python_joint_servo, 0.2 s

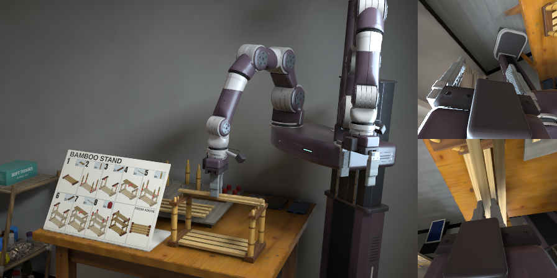R joints -22 28 47 77 1 29 68, 427 -42 191, -1 0 -100, -74 -68 1, 17. L joints 51 1 13 144 0 22 -51, 194 354 332, 1 1 -100, 1 -100 -1, 94. Torso joints 845. Base. Camera 1201 1410 695, -44 -87 -19, -89 44 5
right.servo_j([-0.376, 0.489, 0.820, 1.335, 0.012, 0.505, 1.193])
right.gripper.move(0.017)
left.servo_j([0.893, 0.019, 0.221, 2.512, 0.002, 0.379, -0.888])
left.gripper.move(0.094)
torso.move(0.845)
base.move(0.000, 0.000, 0.000)

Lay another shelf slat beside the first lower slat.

right.servo_j([-0.374, 0.493, 0.819, 1.332, 0.012, 0.506, 1.191])
right.gripper.move(0.000)
